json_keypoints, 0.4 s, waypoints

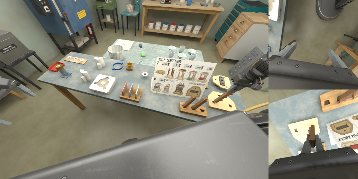R 284 -724 188, 0 0 -100, 52 85 0, 16. L 380 380 344, 0 0 -100, -94 35 0, 110. Base. Camera 121 -19 671, 56 -15 -81, -25 -97 0
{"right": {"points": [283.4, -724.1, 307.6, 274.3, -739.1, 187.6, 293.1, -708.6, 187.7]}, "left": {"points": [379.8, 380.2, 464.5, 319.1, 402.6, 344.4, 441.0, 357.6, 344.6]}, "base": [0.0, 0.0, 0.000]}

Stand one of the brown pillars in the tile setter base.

{"right": {"points": [283.6, -723.3, 282.1, 276.3, -736.2, 162.1, 291.5, -711.6, 162.0]}, "left": {"points": [379.7, 380.0, 464.6, 318.9, 402.5, 344.5, 440.9, 357.5, 344.7]}}
